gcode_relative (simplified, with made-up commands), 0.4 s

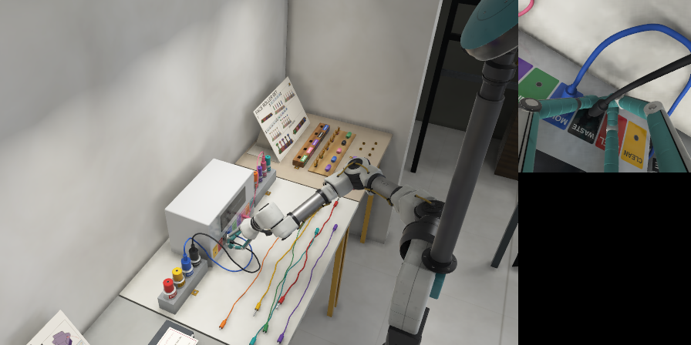R 745 -160 907, 61 5 -79, -8 100 0, 14, tips 0 -15 197, 1 -8 197, 17 3 194. Base. Camera -9 978 2341, 37 -69 -62, -88 -47 0

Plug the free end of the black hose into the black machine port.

G91 G1 X0.0 Y0.0 Z0.0 A0.0 B0.0 C0.0 S13.4
M100 (thumb) 0.0 -42.1 12.6
M100 (index) 40.1 23.7 21.4
M100 (middle) -34.7 20.0 19.7
M100 (base) 0.3 0.1 0.0
